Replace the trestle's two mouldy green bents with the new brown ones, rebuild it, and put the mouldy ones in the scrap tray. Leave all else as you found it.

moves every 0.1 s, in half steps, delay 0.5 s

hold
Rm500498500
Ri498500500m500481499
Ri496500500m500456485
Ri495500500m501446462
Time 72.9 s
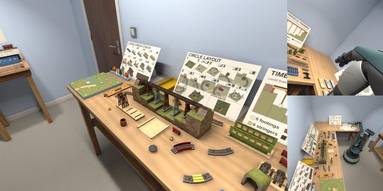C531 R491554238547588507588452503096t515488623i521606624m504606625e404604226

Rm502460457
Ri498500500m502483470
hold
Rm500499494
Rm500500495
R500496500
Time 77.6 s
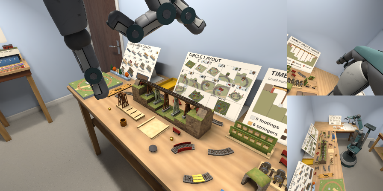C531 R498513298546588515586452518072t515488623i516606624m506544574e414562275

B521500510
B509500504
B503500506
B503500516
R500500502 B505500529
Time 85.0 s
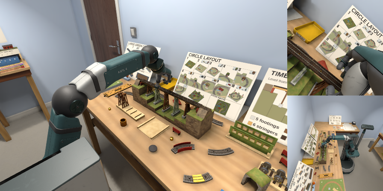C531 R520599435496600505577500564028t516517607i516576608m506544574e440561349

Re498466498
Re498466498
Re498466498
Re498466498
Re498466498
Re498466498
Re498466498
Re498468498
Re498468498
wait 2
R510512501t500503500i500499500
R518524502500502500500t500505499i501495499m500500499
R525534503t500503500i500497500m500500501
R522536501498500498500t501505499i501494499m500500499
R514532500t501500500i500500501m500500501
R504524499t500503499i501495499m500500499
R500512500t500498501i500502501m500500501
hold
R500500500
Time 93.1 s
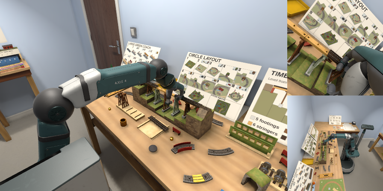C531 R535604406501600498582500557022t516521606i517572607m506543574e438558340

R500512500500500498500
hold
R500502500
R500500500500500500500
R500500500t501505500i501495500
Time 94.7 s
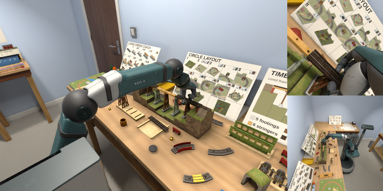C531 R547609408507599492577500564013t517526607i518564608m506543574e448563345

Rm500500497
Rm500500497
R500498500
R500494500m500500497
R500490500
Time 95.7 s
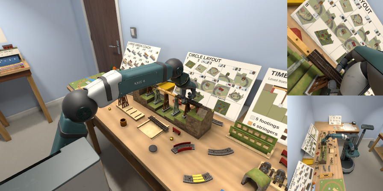C531 R547608408507599492577500564011t517528607i518564608m506543566e448563345

R432502487500496500500
R415522483500494500500
R407540482500494502500
R407550482500494502500
R413558483500494502500
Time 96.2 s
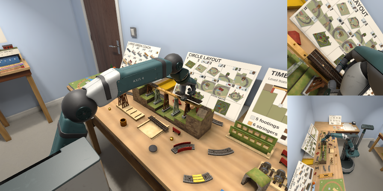C531 R544603407507599492577500564011t517528606i518564608m506544563e444561343

R415560485500492502500
R420564486500492502500
R424568488500492502500
R428572489500494502500
R436570490500494502500
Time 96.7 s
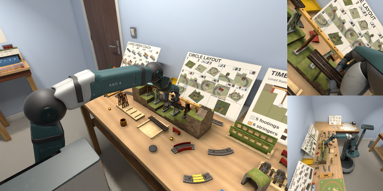C531 R522611402507599493574499568011t517528606i518564608m506544563e425555332

R451562492500494502500
R469550494
R484536498
R494526501500498500500
R500516502
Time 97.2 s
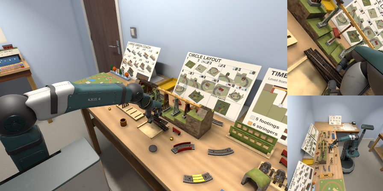C531 R501631398508599494569499573011t517528606i518564608m506544563e414554324

R500510502
hold
hold
hold
R500500500t500502499i501497499
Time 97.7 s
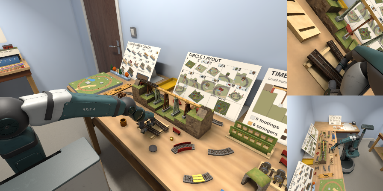C531 R497640397508599493567500574011t517528606i518564608m506544563e414554324

R500502500t501500500i500499500
R500500500t500498500i500502500
R500494500t499495500i499504500
R500484500t499495500
R502472500t499497500i499503500m500500501
R509458507500502502500m500499505
R520448518t500501500m500500506
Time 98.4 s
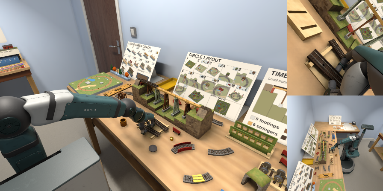C531 R497641397508599494567500574012t518528607i518565608m506544563e414554324

R537434534502504502500m500500506
R550424544502504502500m500500506
R559420553502504504500
R564424556502504504500m500500503
R566432560504506501500
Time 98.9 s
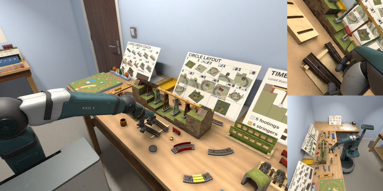C531 R498634398507600494568500573019t517523607i517570608m506544566e414554324

R568438562504506501500
R573450565504506501500
R573464565504506501500
R559488553504506501500
R543508539504506501500
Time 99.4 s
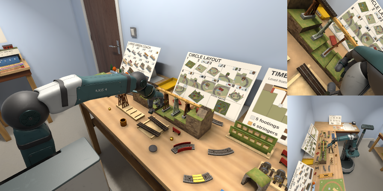C531 R512614411504600495570501571018t517524607i517570608m506544574e426555334

R523518519
R507520507
R500512500
hold
hold
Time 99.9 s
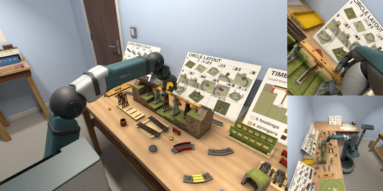C531 R528605427501600498574501567018t517524607i517570608m506544574e443562349

hold
R500502500t501505500i501494500
R500504500
Ri501494500
Ri501494500
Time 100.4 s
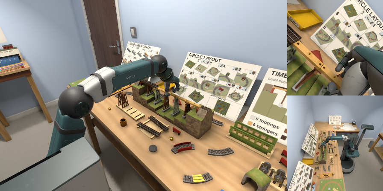C531 R530609428501600499575500566018t517524607i517570608m506544574e444562349

R500500500t500501500i501494500
Rt500502500i501494500
Rt500503500i501494500
Rt500504500i500494500
Rt500501499i500498499
Rt500503498i500497497m500500498
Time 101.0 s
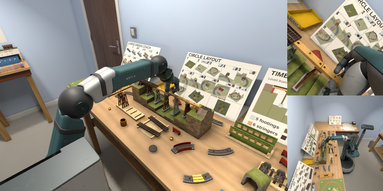C531 R530609428501600499575500566008t518529607i518560608m506544574e444562349

Rt501505497i501495496m500500497
Rm500500497
Ri501494496m500500497
Rm500500497
Rm500500497
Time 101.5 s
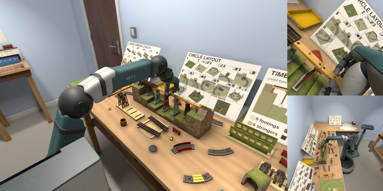C531 R530609428501600499575500566003t518532607i518557609m506544573e444562349

R500496500
R500492500t499503498m500500497
R500488500
R500486500m500500497
hold
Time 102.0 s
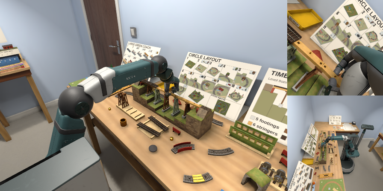C531 R530609428501600499575500566003t519533607i518557608m507544569e444562349

Rm500501498
hold
hold
R500490500
R496480499
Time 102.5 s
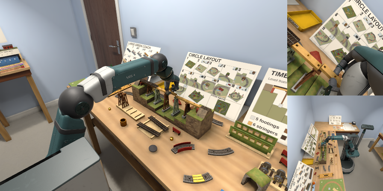C531 R530607428501600499575500566003t518533607i518557608m507544565e444563349

R478478501500498500500
R454486502500494500500
R424508504500490500500
R404528504500486500500
R398546503500486500500
R400558505500486500500
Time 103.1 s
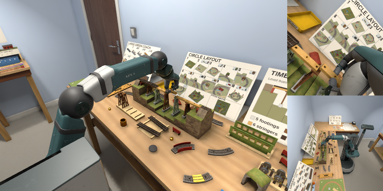C531 R529604428501600499574500567003t518533607i518557608m507545564e443562349

R404568506500484502500
R406574506498484502500
R412578507500486502500
R422578506500486502500
R440568506500490500500
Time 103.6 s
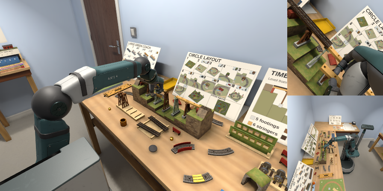C531 R506612428502600500566499575003t518533607i518557608m507545564e429556340

R460556503500492500500
R478540503
R490528503
R498516502
R500508500
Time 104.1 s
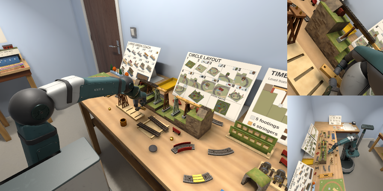C531 R486631429502600499557500582003t518533607i518557608m507545564e422555334

R500504500
hold
hold
hold
Rt500501499i501497498
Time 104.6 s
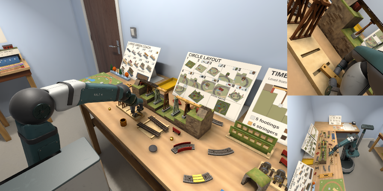C531 R483638429501600499555500583003t518533607i518557608m507545564e422555335

Rt500499500i500499500
Rt500497501i500502500
R500496500t500496500i499504500
R500484500t499491499i499513499m500499503
R502472500t499491500i499512499m500499506
R514460496498500498500t499496500i499507500m500499507
R531452492498502496500m500500506
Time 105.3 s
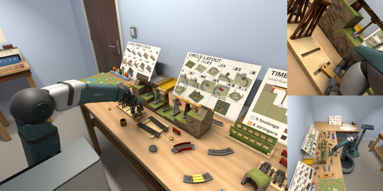C531 R483639429501600499555500583004t518532607i518558608m507545564e422555335

R555442487498506496500m500500504
R572434481498508496500m500500503
R586434477498512496500
R591438474498514498500
R597444473498516498500
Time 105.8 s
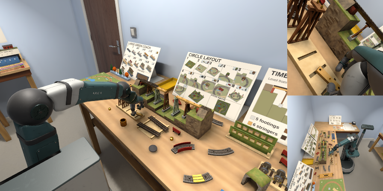C531 R485632429502600499555500583019t517523607i517570608m507543570e422555334

R599448471498514498500
R603452471498514496500
R605458470499514496500
R605470470499514496500
R599482469498512498500
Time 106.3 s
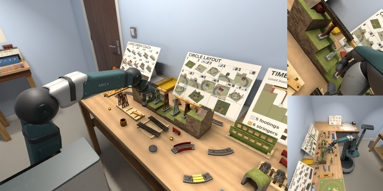C531 R505616424504600496563500577018t517523607i517570608m507543574e428556338

R581498473498508498500
R558512480498504496500
R531518490
R511520494
hold
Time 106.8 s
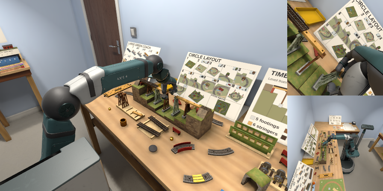C531 R531605418505600494573500569018t517523607i517570608m507543574e442561345

R500504498
hold
hold
R498502500500498500500t501505500i501494500
R498504500498498498500
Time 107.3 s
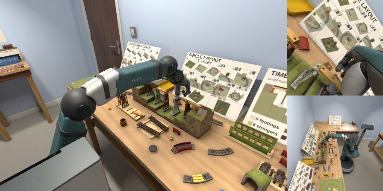C531 R542608415506600493574500567018t517523607i517570608m507543574e446563346

Ri501494500
R500500500500500500500i501494500
Rt500501500i501494500
Rt500502500i501494500
Rt500504500i500494500
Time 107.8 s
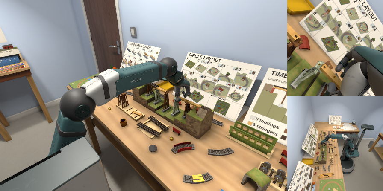C531 R541609415507599492574500567015t517526607i517567608m507543574e446562346

Rt500504500i500494500
Rt500500499i500499499
Rt500502498i501497497m500500499
Rt500504497i501496496m500500497
Rt501505498i501495497
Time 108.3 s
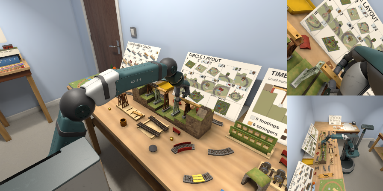C531 R541609415507599492574500567006t518530607i519558608m507543574e446563346

R500500500t500504498m500500497
Ri501494497m500500497
Rm500500497
R500496500
R500492500m500500497
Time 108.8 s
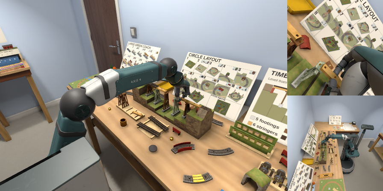C531 R541609415507599492574500567003t518532606i519557608m507544572e446563346

R500488500
R500486500m500500497
hold
Rm500501498
hold
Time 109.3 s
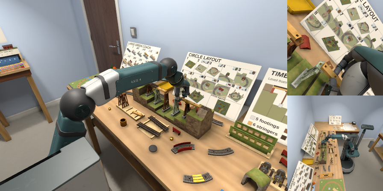C531 R542609415507599492574500567003t518533607i518557608m507544568e446563346

hold
R500490500
R496480501
R481476509500496500500
R460480517500492500500
R431492529500488500500
